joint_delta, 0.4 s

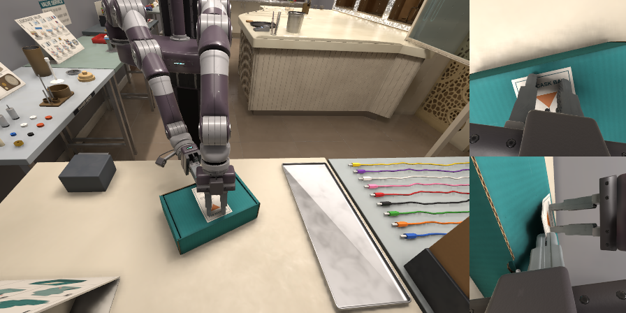R joints -44 86 30 28 6 -39 -94, 565 278 97, 74 62 -27, 21 17 96, 0. L joints 14 75 14 42 -1 35 4, 639 335 91, 23 7 -97, 28 -96 0, 28. Torso joints 825. Base. Camera 991 417 581, -76 -9 -64, -16 98 6

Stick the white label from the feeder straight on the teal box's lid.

R501438558542487464510512 L500511498494499500501501 B500500500
